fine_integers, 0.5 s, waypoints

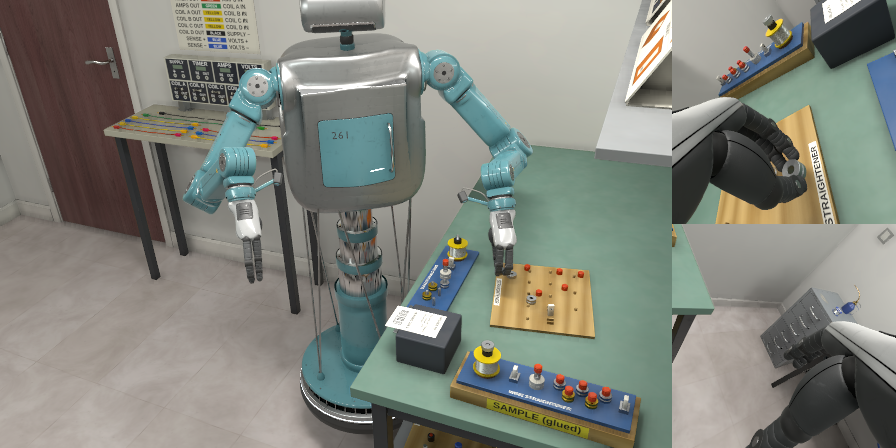R 492 -283 1021, 0 0 -100, 100 0 0, 96, tips 15 -12 123, 21 106 124, 4 106 125. L 453 287 895, 0 0 -100, -100 6 0, 15, tips 16 -31 124, 24 -62 125, 6 -62 125. Base. Camera 1696 -190 1778, -87 6 -49, 12 99 -7
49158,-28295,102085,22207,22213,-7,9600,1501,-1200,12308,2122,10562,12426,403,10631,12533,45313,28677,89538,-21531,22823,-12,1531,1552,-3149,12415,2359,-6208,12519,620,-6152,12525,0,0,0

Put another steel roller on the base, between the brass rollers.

49167,-28277,102066,22208,22218,2,9600,1500,-1198,12309,2123,10560,12426,403,10630,12534,44802,15379,89977,-17697,25978,55,111,1553,-3946,12215,2365,-5990,12477,610,-5686,12357,3,7,-4
